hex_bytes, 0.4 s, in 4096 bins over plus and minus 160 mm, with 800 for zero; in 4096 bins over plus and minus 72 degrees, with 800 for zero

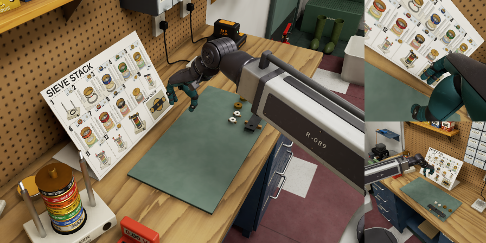R 1 619 825, 4 100 4, -79 0 61, 49, tips 15 16 122, 24 80 123, 6 80 123, -9 31 78, -18 32 70. Base. Camera 794, 0 64 77, 100 0 0

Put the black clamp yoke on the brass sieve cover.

3CA6C29E37F581E7C077E800800800800800800800800800800800800800800800800800800
